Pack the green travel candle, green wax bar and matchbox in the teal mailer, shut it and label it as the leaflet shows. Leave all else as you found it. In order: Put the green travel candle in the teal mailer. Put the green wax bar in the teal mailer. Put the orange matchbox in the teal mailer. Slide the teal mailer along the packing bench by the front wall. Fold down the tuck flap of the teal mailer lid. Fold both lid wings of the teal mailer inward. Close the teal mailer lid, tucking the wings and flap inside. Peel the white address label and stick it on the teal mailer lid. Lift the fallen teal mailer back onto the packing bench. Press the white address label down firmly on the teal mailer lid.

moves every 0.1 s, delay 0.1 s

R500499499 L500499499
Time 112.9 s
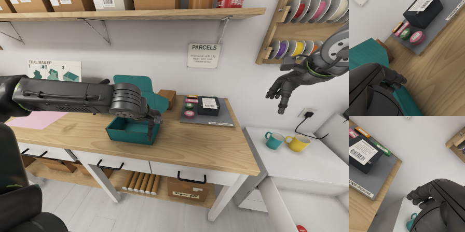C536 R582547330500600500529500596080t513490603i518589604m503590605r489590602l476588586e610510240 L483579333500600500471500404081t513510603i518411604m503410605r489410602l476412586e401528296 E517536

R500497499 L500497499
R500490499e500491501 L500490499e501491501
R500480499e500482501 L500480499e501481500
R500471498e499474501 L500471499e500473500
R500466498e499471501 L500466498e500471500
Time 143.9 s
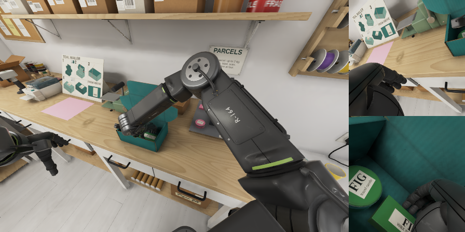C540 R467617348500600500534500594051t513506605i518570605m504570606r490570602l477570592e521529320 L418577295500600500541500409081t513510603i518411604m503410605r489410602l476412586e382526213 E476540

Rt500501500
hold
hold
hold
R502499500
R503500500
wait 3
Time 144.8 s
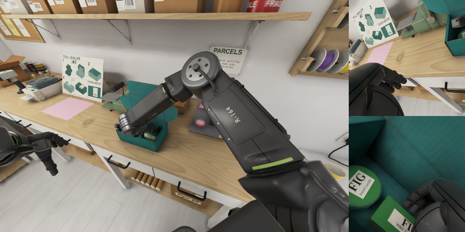C540 R468617349500600500534500594051t513507605i518571605m504571606r490571602l477573592e522529321 L418577295500600500541500409081t513510603i518411604m503410605r489410602l476412586e382526213 E476540

hold
R501483500
R501465499
R501445497
R503436493t500501500r500499500l500499500
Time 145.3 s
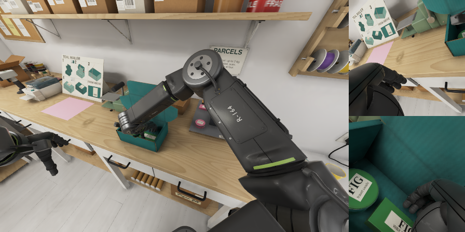C540 R468614348500600500534500594051t513507605i518571605m504571606r490571602l477573592e523527320 L418577295500600500541500409081t513510603i518411604m503410605r489410602l476412586e382526213 E476540

R516440486t500504500i500497500m500498499
R532452479t500501500i500499500m500499500e533459485
R550470473e540458483
R561484471i500501500m500501500e546464484
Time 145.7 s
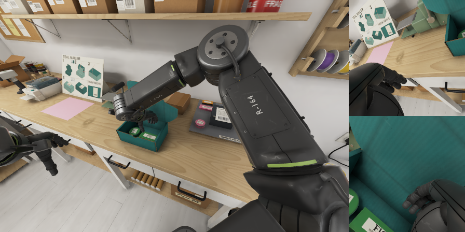C540 R471595345500600500534500594047t513509605i518569605m504570605r490570602l477572592e531516317 L418577295500600500541500409081t513510603i518411604m503410605r489410602l476412586e382526213 E476540

R569494471
R573498476500499499500
R575500488
R574500502
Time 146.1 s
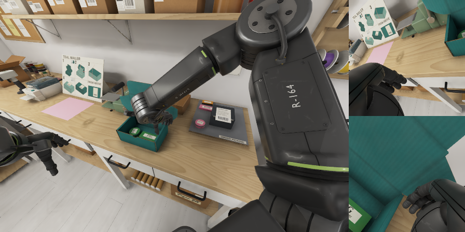C540 R490591337499600501533500594049t513508605i518570605m504570605r490570602l477572592e546506313 L418577295500600500541500409081t513510603i518411604m503410605r489410602l476412586e381526213 E476540

R569501519e570508493
R562501534499499500500e568519495
R553501548e562530499
R548501557e554537502
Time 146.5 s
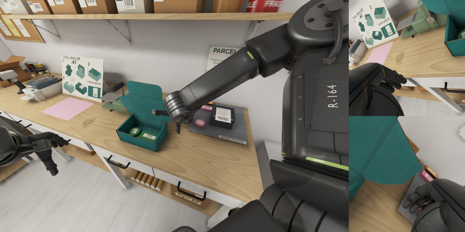C540 R509591339499600501532499595049t513508605i518570605m504570605r490570602l477572592e568507310 L418577295500600500541500409081t513510603i518411604m503410605r489410602l476412586e381526213 E476540

R544501562500500499500e545540504
R543501564e537540505
R542500565e531543506
R542500565501500499500e524543507
